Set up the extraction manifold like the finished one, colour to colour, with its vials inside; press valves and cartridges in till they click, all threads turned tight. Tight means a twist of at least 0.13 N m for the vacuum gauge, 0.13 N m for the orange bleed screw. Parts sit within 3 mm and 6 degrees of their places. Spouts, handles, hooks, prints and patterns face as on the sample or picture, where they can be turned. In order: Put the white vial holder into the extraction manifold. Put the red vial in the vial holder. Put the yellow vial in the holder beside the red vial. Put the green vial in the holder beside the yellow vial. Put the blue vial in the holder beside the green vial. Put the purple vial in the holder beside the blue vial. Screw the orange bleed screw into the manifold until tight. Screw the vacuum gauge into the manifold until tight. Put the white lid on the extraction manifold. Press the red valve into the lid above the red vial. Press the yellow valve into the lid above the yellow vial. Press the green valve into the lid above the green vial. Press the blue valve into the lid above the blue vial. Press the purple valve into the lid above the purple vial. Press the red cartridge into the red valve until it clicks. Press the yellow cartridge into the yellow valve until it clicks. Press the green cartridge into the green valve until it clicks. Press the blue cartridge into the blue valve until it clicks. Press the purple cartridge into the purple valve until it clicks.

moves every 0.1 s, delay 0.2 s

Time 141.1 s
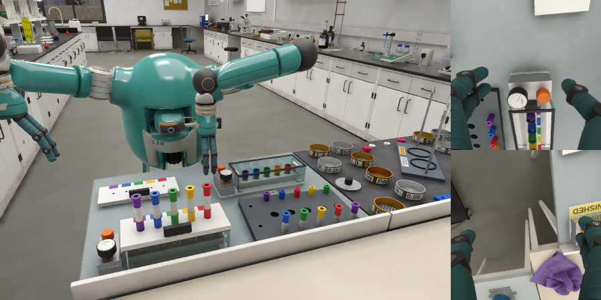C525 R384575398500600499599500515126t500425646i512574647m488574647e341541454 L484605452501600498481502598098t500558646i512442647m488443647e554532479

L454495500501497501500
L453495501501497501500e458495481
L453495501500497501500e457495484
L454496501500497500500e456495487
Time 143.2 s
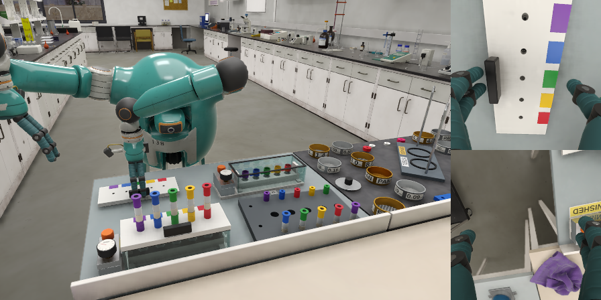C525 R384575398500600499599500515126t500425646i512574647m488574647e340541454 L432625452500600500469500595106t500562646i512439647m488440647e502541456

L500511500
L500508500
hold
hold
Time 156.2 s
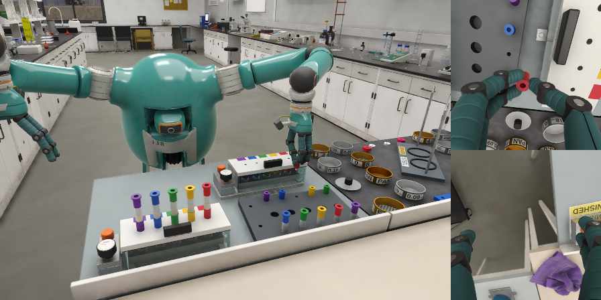C525 R384575398500600499599500515126t500425646i512574647m488574647e341541454 L553603457502600496465504594005t500511645i512490646m488488646e580539528

L500504528
L499508514
L500507504e501504503
hold
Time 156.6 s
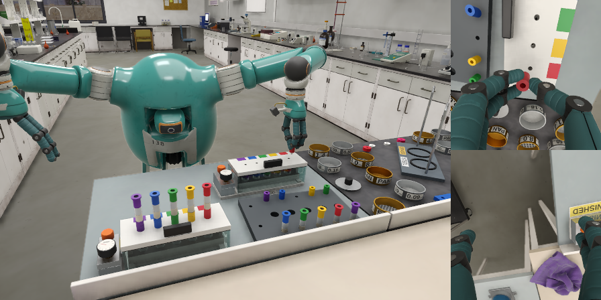C525 R384575398500600499599500515126t500425646i512574647m488574647e340541454 L552601474502600496465505593005t500511645i512490646m488488646e581541545

L500500500
L500500501501499500500
L500500500
hold
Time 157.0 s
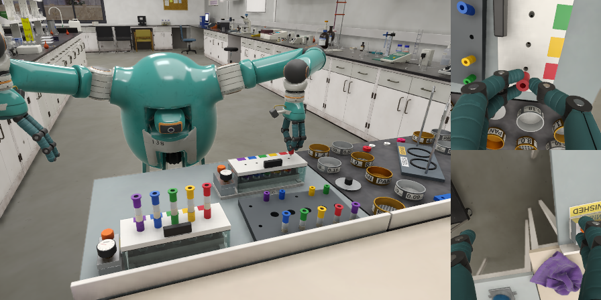C525 R384575398500600499599500515126t500425646i512574647m488574647e340541454 L552602475502600496465504593005t500511645i512490646m488488646e581542546

hold
hold
L497502499499500499500
L494505498498500499500
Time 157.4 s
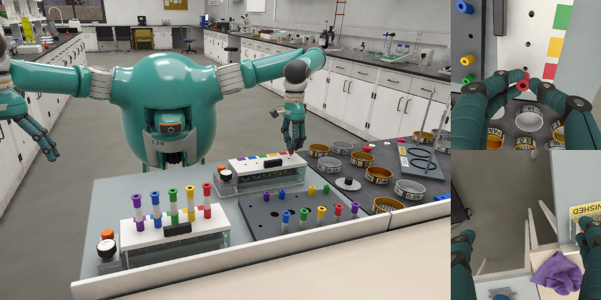C525 R384575398500600499599500515126t500425646i512574647m488574647e340541454 L552602475502600497464503593005t500511645i512490646m488488646e581542545

L495505499
L498504500
L500503500
L501503500
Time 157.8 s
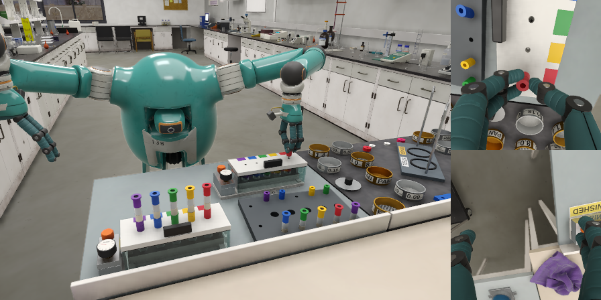C525 R384575398500600499599500515126t500425646i512574647m488574647e340541454 L550604475503600495464505593005t500511645i512490646m488488646e581542545

L500502500
hold
L500501500
hold
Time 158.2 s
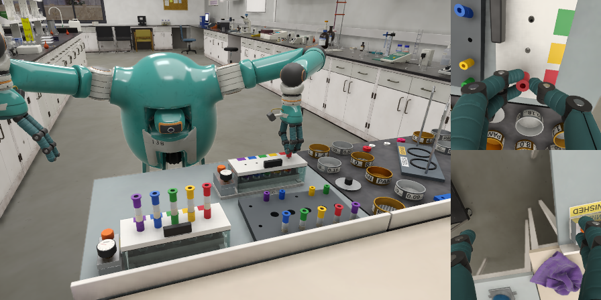C525 R384575398500600499599500515126t500425646i512574647m488574647e340541454 L550605475503600495464505593005t500511645i512490646m488488646e581542545

Lt500489495i500508497m500510496
L501504500t500483492i500513495m500514494
L501506500t500482491i500514494m500515493
L501508501
L500511501m500514494
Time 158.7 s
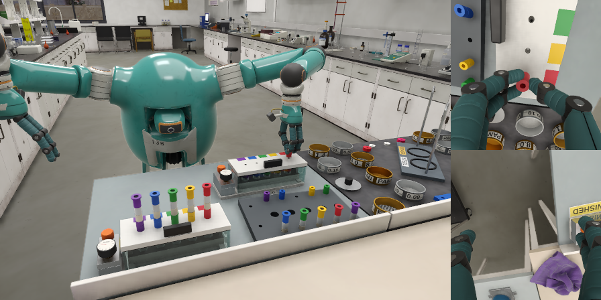C525 R384575398500600499599500515126t500425646i512574647m488574647e340541454 L551605475503600495464505593004t500511645i512490646m488488646e581542545

L501513501
L501514501
L502514501
hold
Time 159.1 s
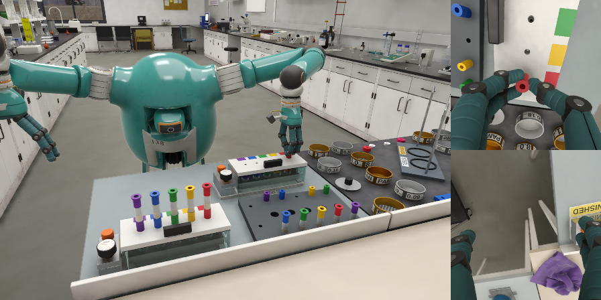C525 R383575398500600499599500515126t500425646i512574647m488574647e340541454 L551607475503600495464506593003t500510644i512490646m488489645e581542545

L501507500
L501503500
hold
hold
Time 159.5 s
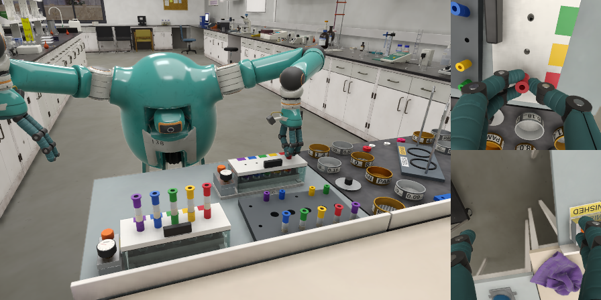C525 R383575398500600499599500515126t500425646i512574647m488574647e340541454 L551608475503600495464506593003t500510644i512490645m488488645e581542545

hold
hold
L501500500500500500500
hold
hold
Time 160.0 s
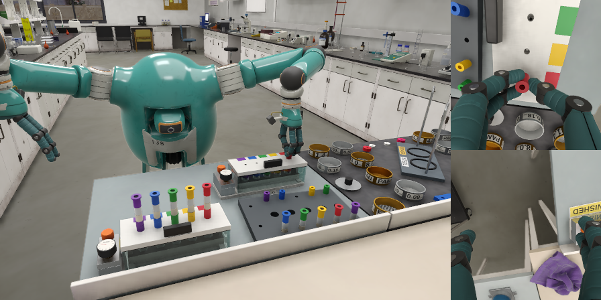C525 R384575398500600499599500515126t500425646i512574647m488574647e340541454 L551607475503600495464506593003t500510644i512490646m488488645e581542545

L500501500
hold
L500500500
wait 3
Lt500487494i500511496m500511497
L500502500t500495498i500504499m500504499
L500504500501500500500t500501500i500499500m500499500
Lt500502500i500498500m500498500
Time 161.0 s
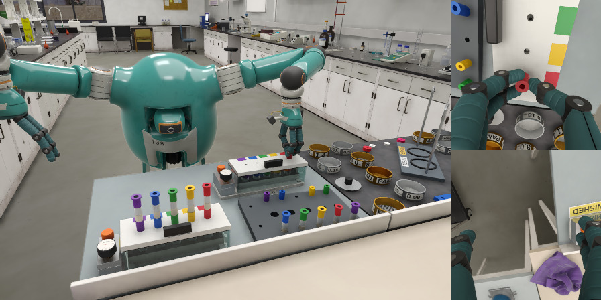C525 R384575398500600499599500515126t500425646i512574647m488574647e340541454 L551607475503600495464506593004t500510644i512490646m488488646e581542545

Lt500503500i500497500m500497500
Lt500504500i500496500m500496500
Li500496500
hold
